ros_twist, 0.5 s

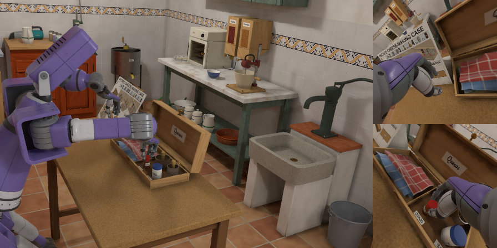R 551 24 83, -3 10 -99, 88 47 2, 23, tips 16 28 124, 24 66 125, 7 66 125, -10 43 56. L 515 393 173, 0 0 -100, -92 -40 0, 36, tips 15 -21 124, 21 -72 126, 4 -72 126, -12 -73 121. Base. Camera -152 -1452 877, 49 80 -35, 86 -50 8

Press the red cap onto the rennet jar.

right_twist: {linear: {x: 0.000, y: 0.000, z: 0.000}, angular: {x: 0.00, y: 0.00, z: 0.00}}
right_gripper: {position: 0.030}
right_thumb: {thumb_x: -0.004, thumb_y: -0.051, thumb_z: 0.015}
right_index: {index_x: 0.004, index_y: 0.028, index_z: 0.007}
right_middle: {middle_x: 0.001, middle_y: 0.026, middle_z: 0.008}
right_ring: {ring_x: 0.000, ring_y: 0.000, ring_z: 0.000}
left_twist: {linear: {x: 0.000, y: 0.000, z: 0.000}, angular: {x: 0.00, y: 0.00, z: 0.00}}
left_gripper: {position: 0.036}
left_thumb: {thumb_x: 0.000, thumb_y: 0.000, thumb_z: 0.000}
left_index: {index_x: 0.000, index_y: 0.000, index_z: 0.000}
left_middle: {middle_x: 0.000, middle_y: 0.000, middle_z: 0.000}
left_ring: {ring_x: 0.000, ring_y: 0.000, ring_z: 0.000}
cmd_vel: {linear: {x: 0.000, y: 0.000}, angular: {z: 0.000}}
